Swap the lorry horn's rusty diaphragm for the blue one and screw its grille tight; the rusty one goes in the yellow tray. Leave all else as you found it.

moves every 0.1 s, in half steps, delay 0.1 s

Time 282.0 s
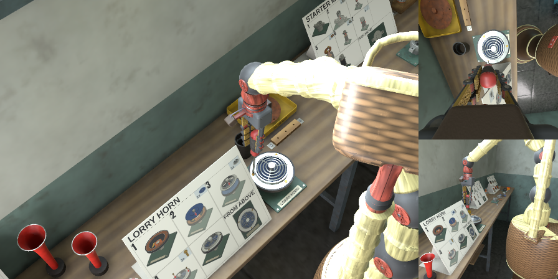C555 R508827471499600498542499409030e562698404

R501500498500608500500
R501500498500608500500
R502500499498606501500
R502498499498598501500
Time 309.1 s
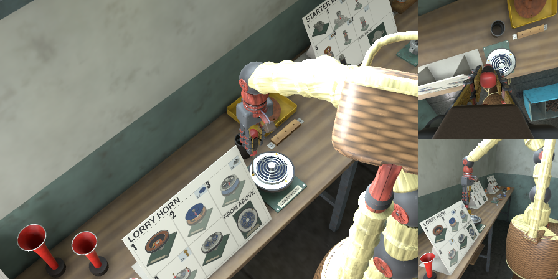C555 R508826471498600498576503565030e562698404

R504496499502438499500
hold
R502496499500496500500
hold
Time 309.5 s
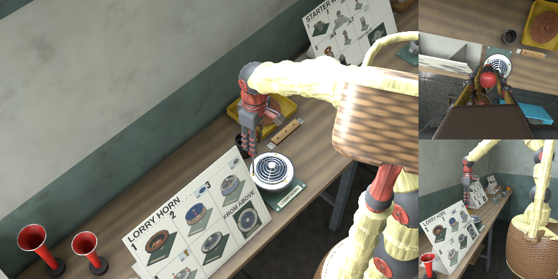C555 R508826471498600498555502583030e562698404

hold
R501502498
R499506498
R500504500
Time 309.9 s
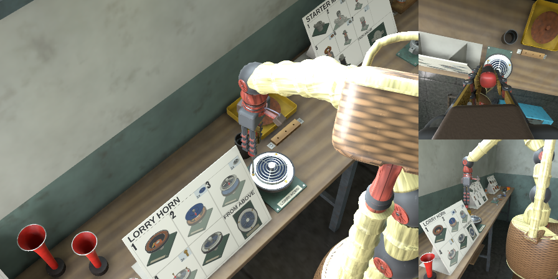C555 R508827471499600498555502583030e562698404

hold
R502502499
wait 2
R503496497
R505492497
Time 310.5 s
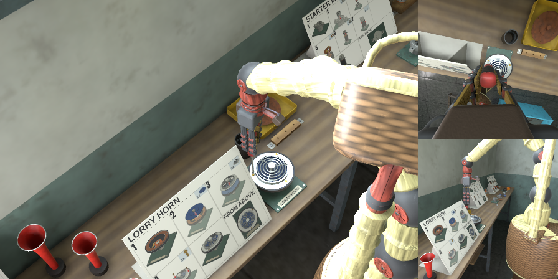C555 R507827471499600498555502583030e561698404

hold
hold
R504494499
hold
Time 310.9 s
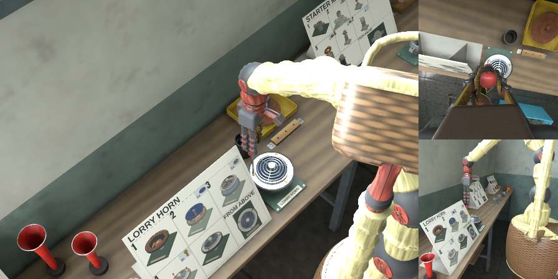C555 R508827471498600498555502583030e562698404

hold
hold
R502502499
R500506500
R500504500
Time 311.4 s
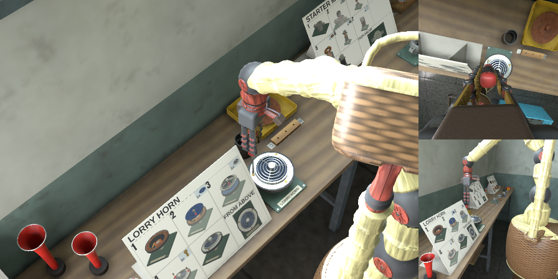C555 R508827471498600498555502583030e562698404

hold
hold
R503496497
R505492497
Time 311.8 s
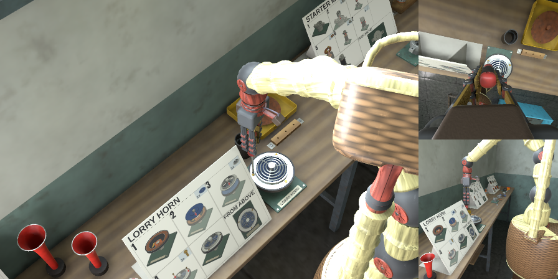C555 R507827471499600498555502583030e561698405

hold
hold
hold
hold
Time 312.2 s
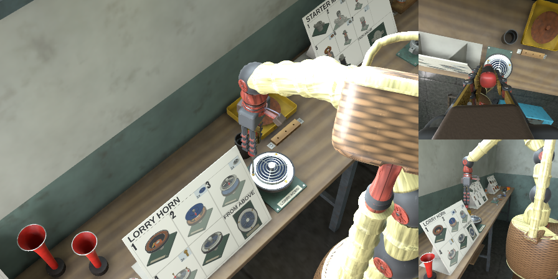C555 R508827471498600498555502583030e562698404

R502496499
R500496500
R500500500
R502504499
R504504499
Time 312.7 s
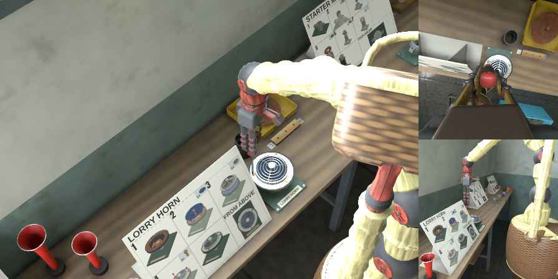C555 R507827472498600498555502583030e562698404

hold
hold
R503496497
R503492497
hold
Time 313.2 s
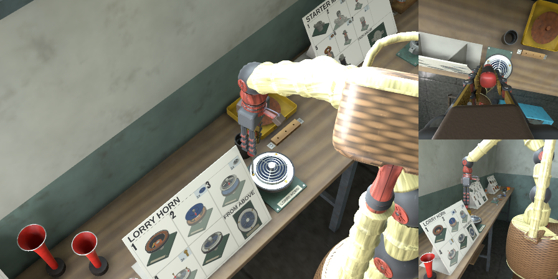C555 R507827471498600498555502583030e562698404

R504492499
hold
hold
R503502497
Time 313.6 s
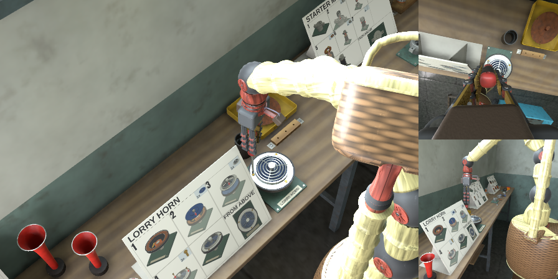C555 R507826471498600498555502583030e562698404

R501506498
R502504499
R502500499
hold
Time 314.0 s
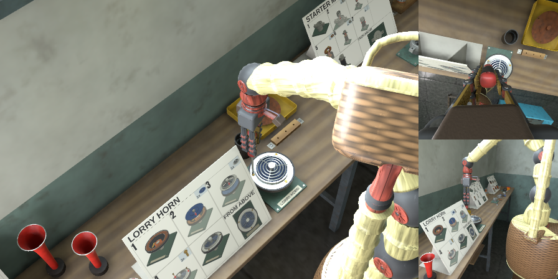C555 R507828471499600498555503583030e561698405

hold
R504498499501536502500
R504498499500574500500
R504498499498590501500
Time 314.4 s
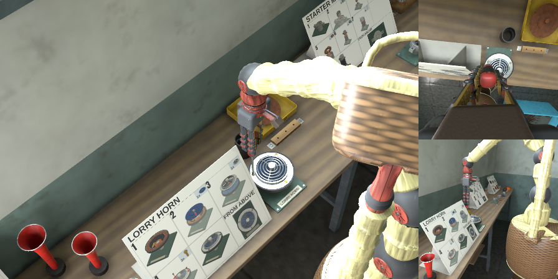C555 R508828471498600498575502567030e562698404

R504500499498590501500
R504500499498592501500
R504500499498592501500
R502500499498592499500
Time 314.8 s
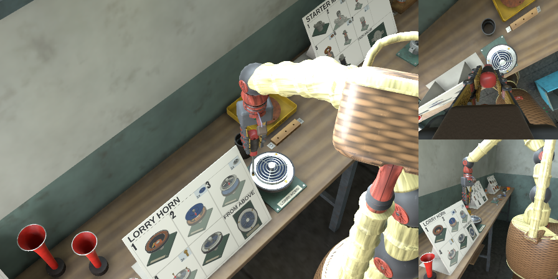C555 R508828471498600498600502507030e562698404

R502500499498588499500
R501500498498558501500
R503500497
hold
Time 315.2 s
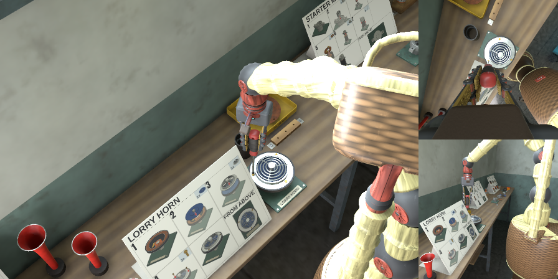C555 R508828471499600499595501468030e562698404

hold
R502486499501498502500
R506472498501486502500
R517454495501450502500
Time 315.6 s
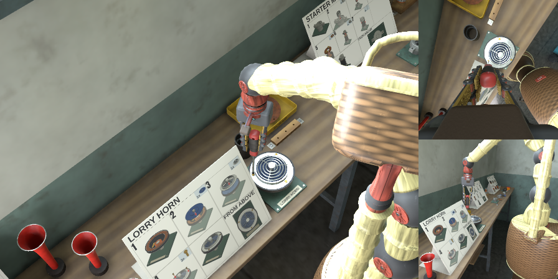C555 R508826472498600499596502472030e563697403

R536452486502414499500
R556470477503400497500
R569488473503398497500
R578500473503396497500
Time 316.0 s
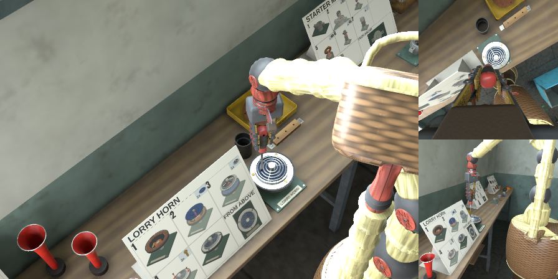C555 R518820467499600500592501539030e570694395

R579504477501396498500
R565506480501396498500
R546508486501396498500
R525508491501396498500
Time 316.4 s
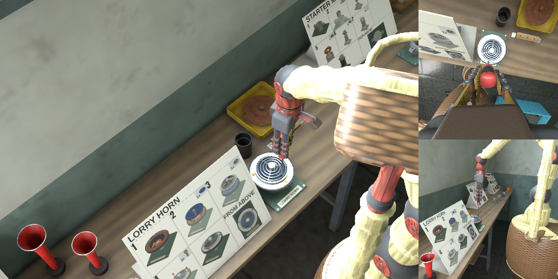C555 R531821463499600501538500593030e576692389

R510508497499404498500
R502504499499438498500
hold
hold
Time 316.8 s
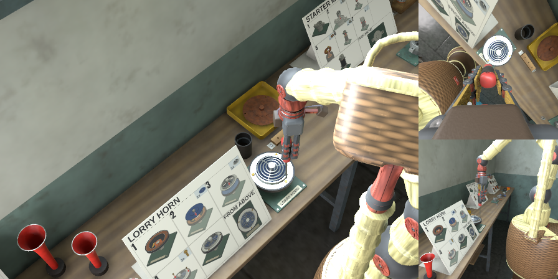C555 R532823463500600500492500600030e576692390

hold
Re496492507
hold
hold
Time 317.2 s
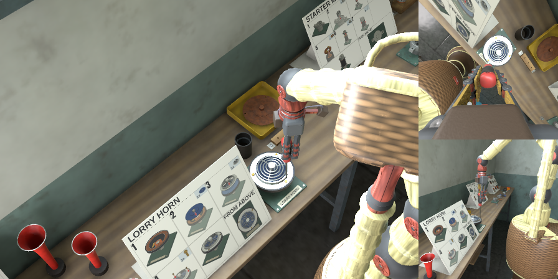C555 R532823463500600500492500600030e576692390

hold
hold
hold
R504506499
R504514499
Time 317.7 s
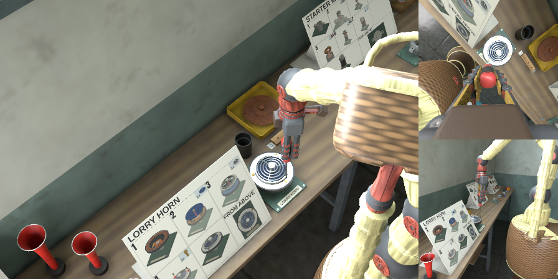C555 R532823463500600500492500600030e576692390

R502510499
R501502498
hold
R503496497
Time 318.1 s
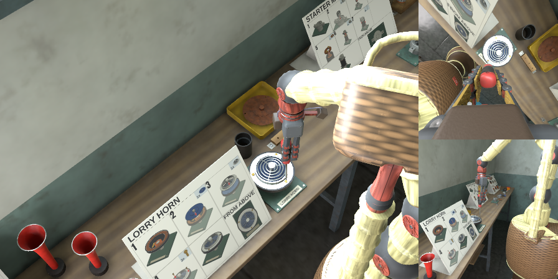C555 R532826463500600500492500600030e575692391

R504496499
R502502499
R502506499
R502504499
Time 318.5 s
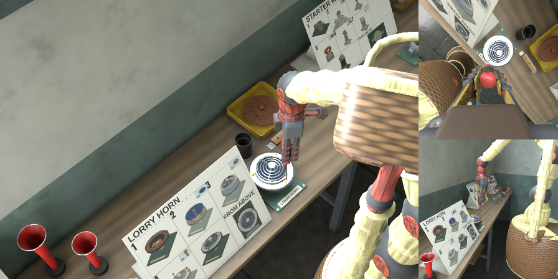C555 R532826462500600500492500600030e575692392

hold
hold
R504498499501544502500
R504498499501588502500
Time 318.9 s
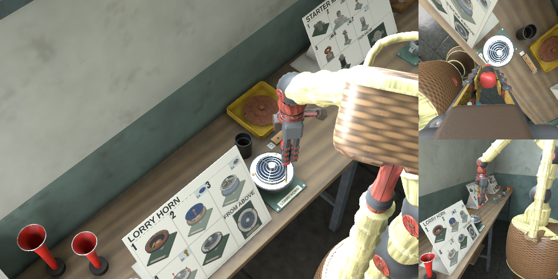C555 R532827463500600500496500600030e575693392

R504498499501606502500
R502498499500606500500
R502498499500608500500
R502498499501608502500
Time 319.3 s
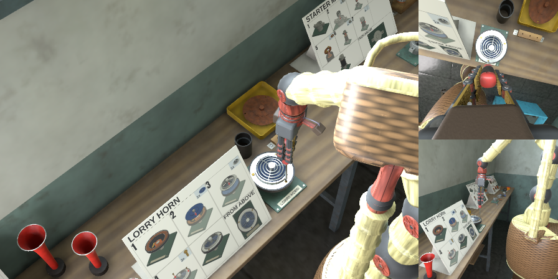C555 R532827463500600500568500574030e575693392

R504498499501608502500
R504498499499606502500
R504498499499606502500
R502498499501608502500
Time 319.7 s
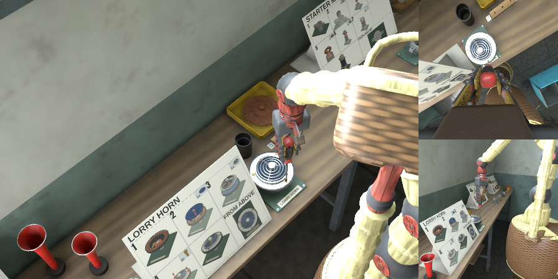C555 R532827463500600500600500503030e575693392

R501498498501608502500
R501498498501608502500
R504498499501608504500
R504498499501606504500
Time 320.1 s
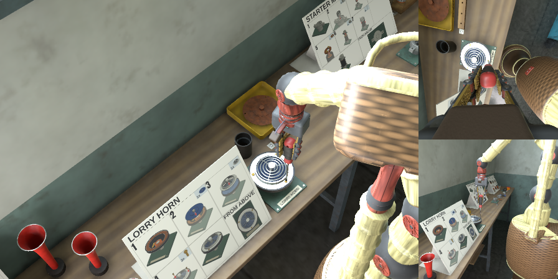C555 R532827463501600500578499437030e574693392

R502498499501606504500
R502498499501608502500
R502498499501608502500
R502498499501606504500
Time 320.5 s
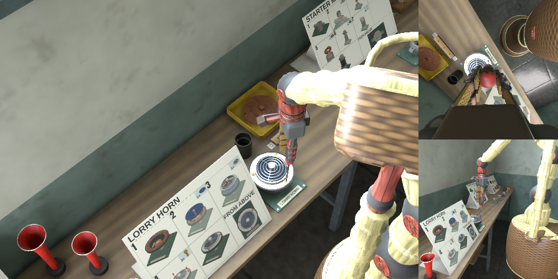C555 R533827463501600499499499400030e575693393

R501498498503606503500
R501498498502600501500
R502492499502558501500
R502488499501506502500
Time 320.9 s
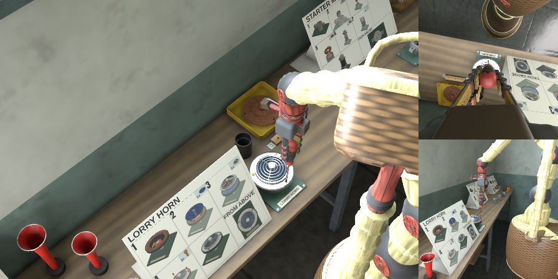C555 R533827462500600500432500426030e575693392

R502486499502452501500
R504492499502414501500
R503496497500396500500
R502496499500394500500
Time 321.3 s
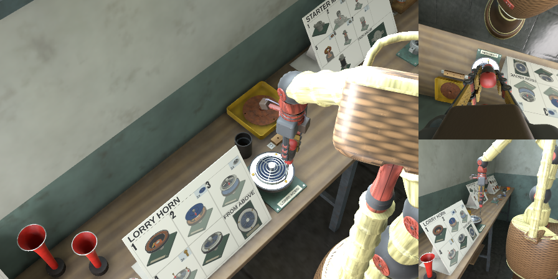C555 R533826463500600501468500405030e575692391

R502496499500396500500
R502496499500396500500
R504496499500394500500
R504496499500394500500
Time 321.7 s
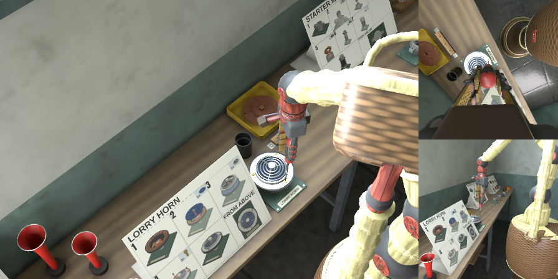C555 R532826463499600500545500411030e575692391

R502498499502394499500
R501498498502394499500
R501496498499394498500
R501496498499394498500
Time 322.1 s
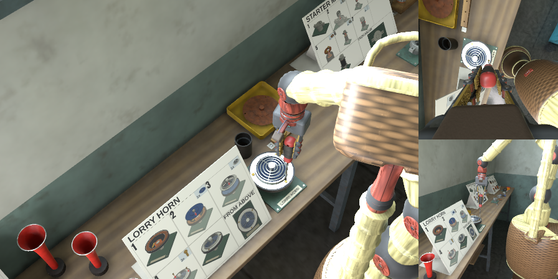C555 R532826463500600500595500469030e575693391

R502496499500394500500
R504498499500396500500
R503496497500396500500
R503496497502402499500
